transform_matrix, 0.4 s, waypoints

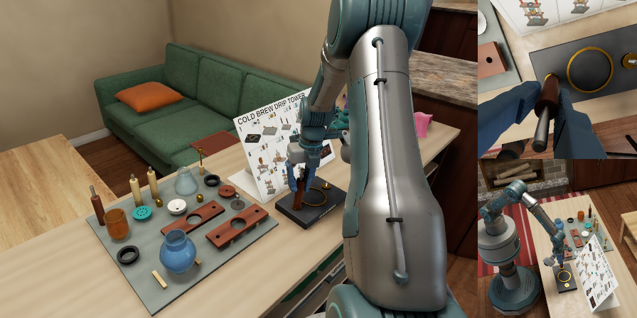R 519 -295 118, 0 0 -100, -31 -95 -1, 24. Base. Camera -33 223 713, 73 -39 -56, -47 -88 0
matrix: 0.950 -0.313 0.001 0.519 -0.313 -0.950 0.005 -0.295 0.000 -0.005 -1.000 0.118; gripper: 0.024
base: 0.000 0.000 0.000

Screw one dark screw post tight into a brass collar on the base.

matrix: 0.950 -0.313 0.000 0.519 -0.313 -0.950 0.006 -0.294 -0.001 -0.006 -1.000 0.118; gripper: 0.034
